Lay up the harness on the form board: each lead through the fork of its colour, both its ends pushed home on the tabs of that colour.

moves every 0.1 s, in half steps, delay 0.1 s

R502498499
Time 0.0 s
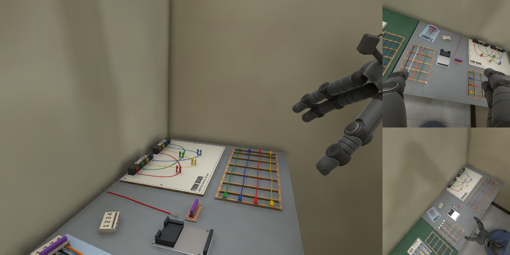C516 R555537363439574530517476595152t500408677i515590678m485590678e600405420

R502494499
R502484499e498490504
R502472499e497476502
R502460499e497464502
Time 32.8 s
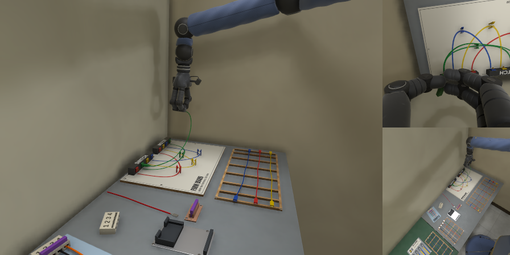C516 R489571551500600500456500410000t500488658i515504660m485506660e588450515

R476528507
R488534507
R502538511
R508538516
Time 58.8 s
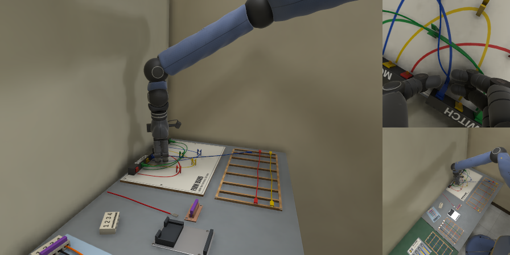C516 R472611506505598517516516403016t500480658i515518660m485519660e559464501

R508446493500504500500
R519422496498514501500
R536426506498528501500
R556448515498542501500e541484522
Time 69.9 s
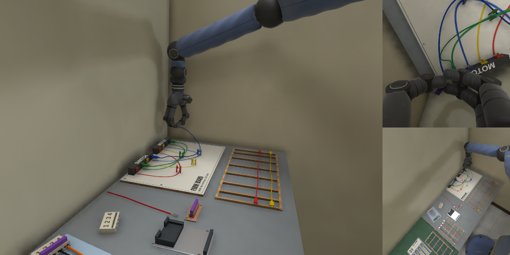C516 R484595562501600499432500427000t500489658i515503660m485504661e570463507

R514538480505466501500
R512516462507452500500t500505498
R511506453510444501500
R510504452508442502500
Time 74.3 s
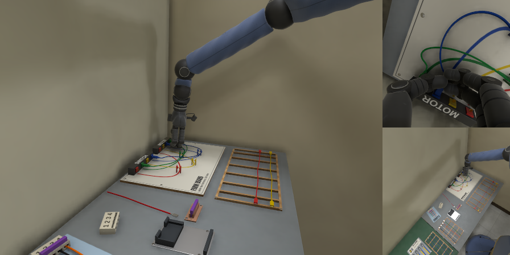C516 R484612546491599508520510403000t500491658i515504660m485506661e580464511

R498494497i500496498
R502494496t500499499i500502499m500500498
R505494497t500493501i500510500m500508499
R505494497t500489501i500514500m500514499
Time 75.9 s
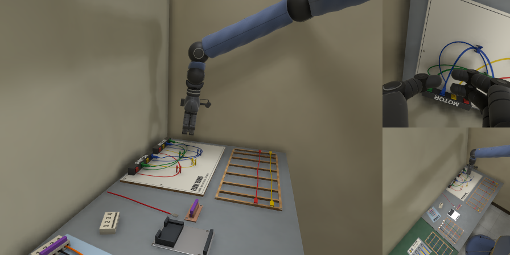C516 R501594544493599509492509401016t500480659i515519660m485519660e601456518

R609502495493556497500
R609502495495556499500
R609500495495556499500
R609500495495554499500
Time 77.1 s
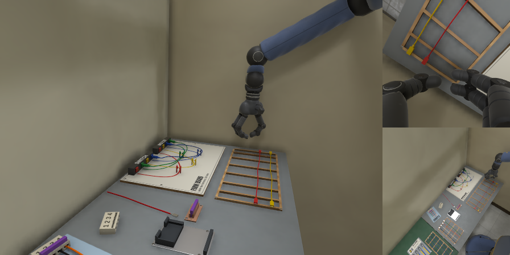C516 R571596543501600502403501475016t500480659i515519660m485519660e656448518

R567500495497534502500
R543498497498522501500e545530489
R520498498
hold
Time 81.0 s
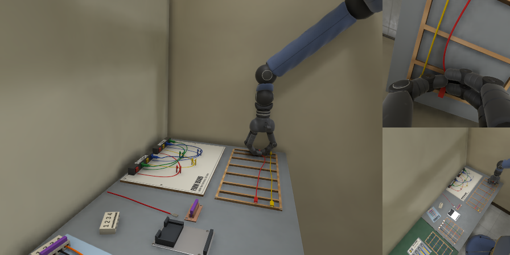C516 R583614537505600500400505497000t500491661i515506660m485510661e656452518

Rt500507496m500495498
Rt500507496
hold
hold
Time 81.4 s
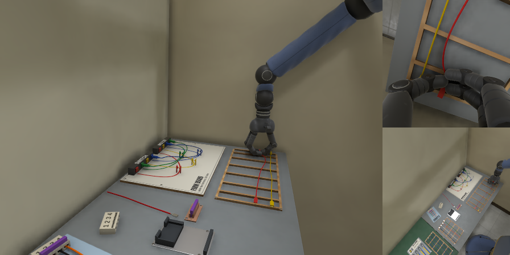C516 R583614537505600500400505497000t500492660i515507659m485509660e655452518

hold
hold
hold
hold
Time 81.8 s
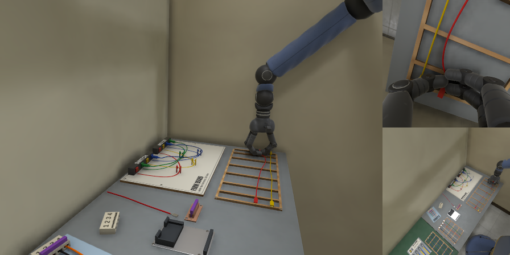C516 R583614537505600500400505497000t500492660i515507659m485509660e655452518

hold
hold
hold
hold
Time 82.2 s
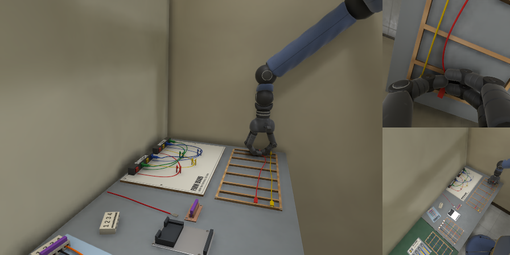C516 R583614537505600500400505497000t500492660i515507659m485509660e655452518

hold
hold
R501480497
R500458500
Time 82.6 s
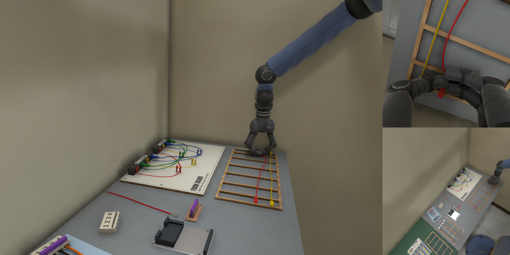C516 R583614537506600500400506497000t500492660i515507659m485509660e655452518

R494428506t500505497i500498500m500497499e533498492
R489404513t500504497m500498499e535500493
R486392523e529498494
R474394527500498500500e514496496
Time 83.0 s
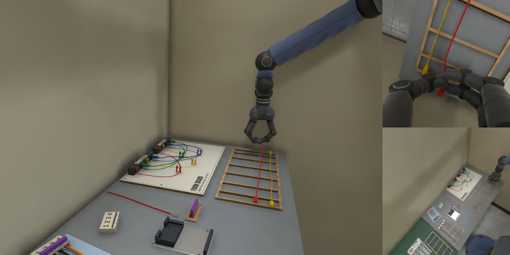C516 R581598539505600500400505497000t500493660i515507660m485509660e664451516

R442426524500490500500e471504506
R412458521500482500500
R391486517501478502500t500504497i500493496m500497498
R387504515500476504500t500505497
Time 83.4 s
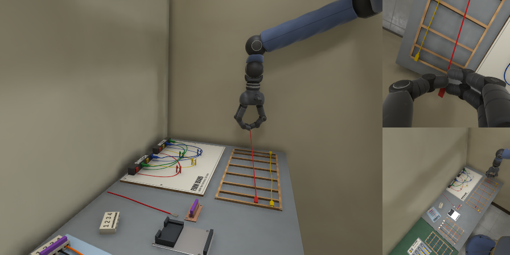C516 R566585542504600500401504488000t500493659i515511663m485509660e660451517

R385508511500474504500t500505496i500493495
R384510498500470504500m500497498
R384510486502464503500
R387512480501456502500
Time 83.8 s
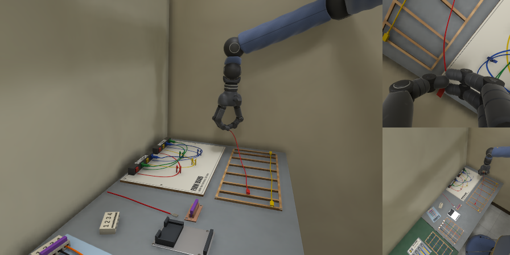C516 R541589544501600500406501467000t500494658i515508660m485508660e638452520

R390516473501448502500t500504498i500496498
R391520470501442502500t500503498m500497499
R394522468501438502500t500504498e385514488
R395522465502436499500t500504497e372512482
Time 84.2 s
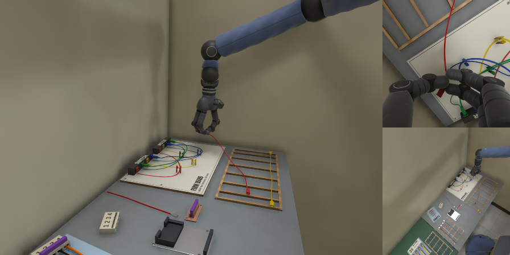C516 R516594538501600499426500433000t500494658i515508661m485508660e614455520

R405522466503434493500i500495497e371514473
R417526464505434490500e370516467
R427528465507434489500
R433528466509436488500
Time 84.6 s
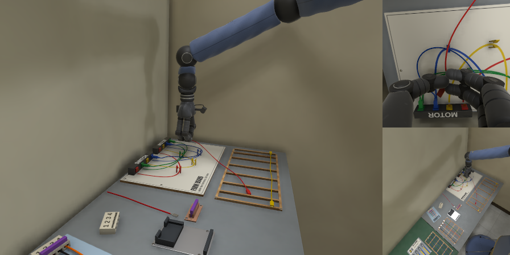C516 R496600531507600502468504406000t500494658i515508661m485508660e588457514

R438532467511438487500
R444536469512442488500
R460536480510462494500m500497498
R478534490506482499500
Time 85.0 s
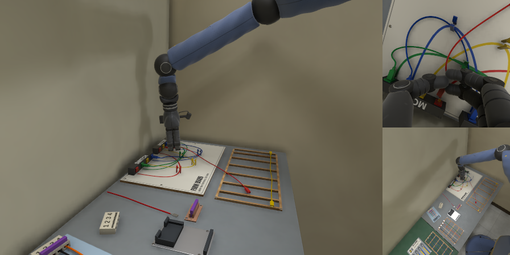C516 R483608524513598512512511401000t500494658i515508661m485508660e566461505

R493518497e469516484
R501502497500498500500t500504498i500496498m500497499
Rt500502498i500497498m500498499
Rt500502499i500498499m500499500
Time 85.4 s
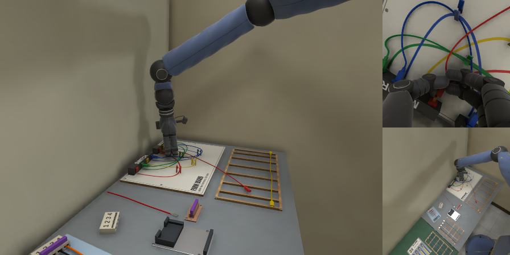C516 R481612524513598514517512402000t500494659i515508661m485508660e560463502

R502496499503502501500
R502494499510500501500
R503492498517500501500
R503492498522500501500
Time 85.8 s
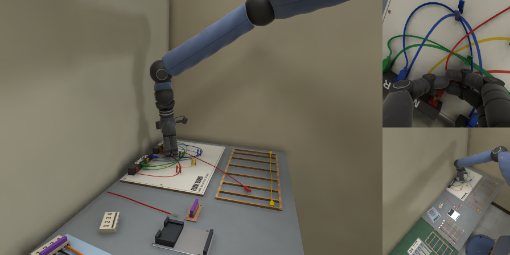C516 R481612524512597519517517403000t500494659i515508661m485508660e560462502

R503492498522500501500m500498499
R503492498522498501500t500503498i500497498
R503494498521498499500
R503494498513500499500
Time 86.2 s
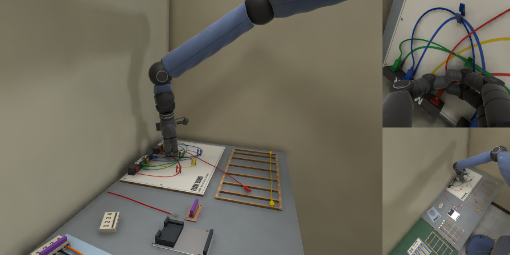C516 R482611525511593534517532407000t500494659i515508661m485508660e559462501

hold
hold
hold
hold
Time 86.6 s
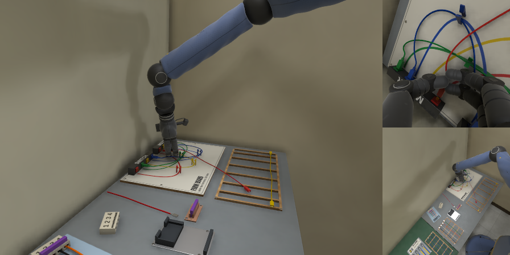C516 R482611525512592538517535408000t500494659i515508661m485508660e557462500

hold
hold
hold
Rt500504498m500497499
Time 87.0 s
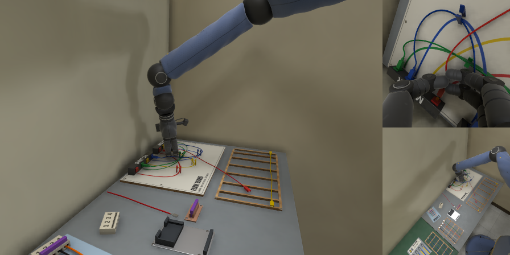C516 R482611525512592538517535408000t500494659i515508661m485508660e557462500

R499498498501500502500i500496498
R497498499503500505500
R494498501504500507500m500497498
R494496501
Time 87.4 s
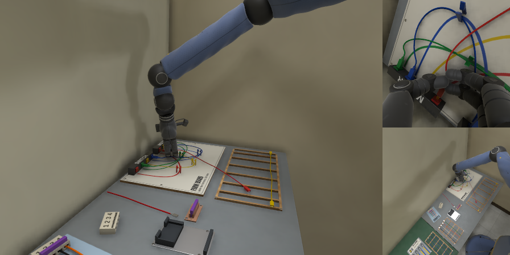C516 R481611525510592539516537409000t500494659i515508661m485508660e557462501

R491496501t500504497
R488496500t500503498m500498499
R488496500i500497498
R488494500
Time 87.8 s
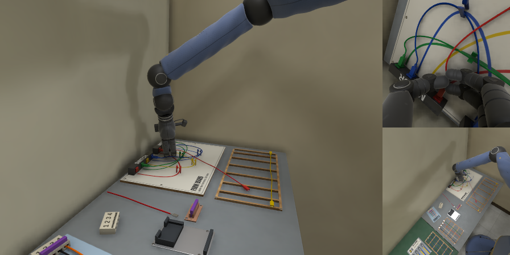C516 R479611526509591539516538409000t500494659i515508661m485509660e557462500

R486494499t500504498i500496498
R484494500m500496498
R484494500t500504497i500495497m500495497
R482494501
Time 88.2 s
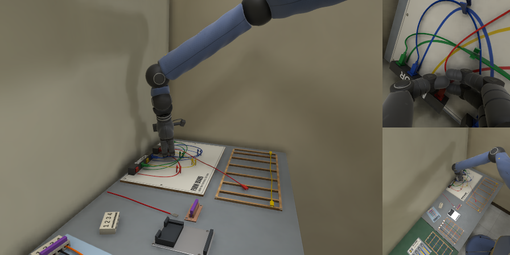C516 R478611526509591539516538409000t500495658i515508661m485510661e555463499

R478494502
R475494501
R471494501
R466494502
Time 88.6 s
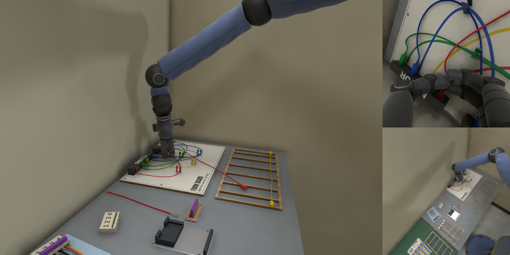C516 R478611527510591539517537409000t500496658i515509660m485511660e555463499

R501496497501500502500t500501499i500496499m500495499
R500496496
hold
hold
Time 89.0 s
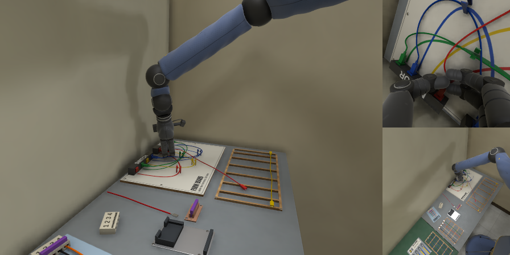C516 R478612526509591540517538409000t500495658i515508660m485510660e555463499

hold
hold
R499492494
R503492493t500497500i500502499m500500499
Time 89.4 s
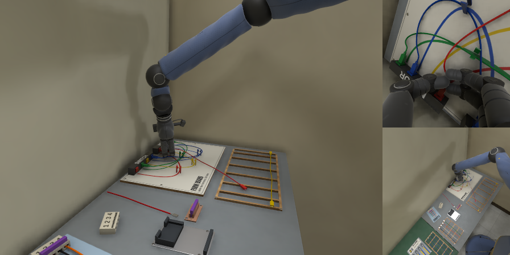C516 R478611526509591540517538409000t500495658i515508661m485510660e556463499

R504494495500502500500t500490500i500508499m500506499
Rt500487501i500511500m500509500
Rt500488500
hold
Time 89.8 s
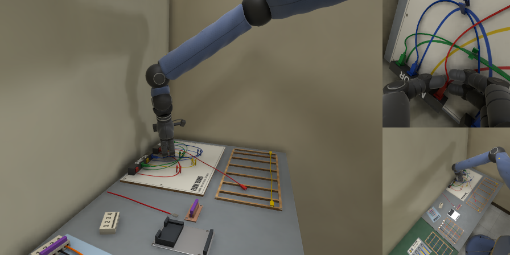C516 R478611526509591540516538409009t500484659i515515660m485516660e556463500

Ri500502500
hold
R503496498
R506498499
hold
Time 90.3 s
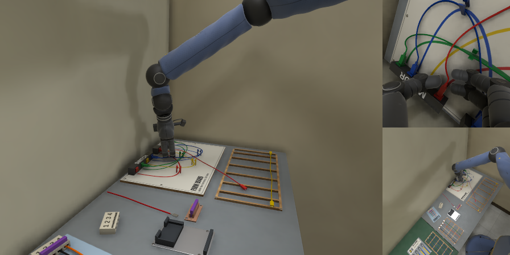C516 R478611526509591540516538409016t500480658i515518660m485518661e556463500

hold
hold
R501478495
R502456487501498502500
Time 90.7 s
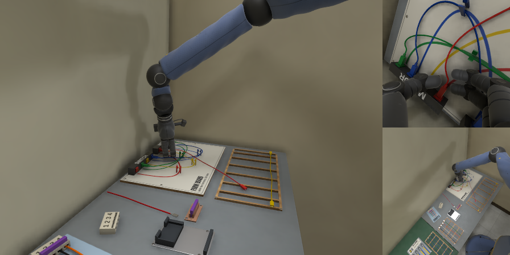C516 R479611526509591539516538409016t500480658i515518660m485518660e557463500

R509430473498492501500
R522418459496482500500e544456527
R540432446494466501500
R555462441491452501500
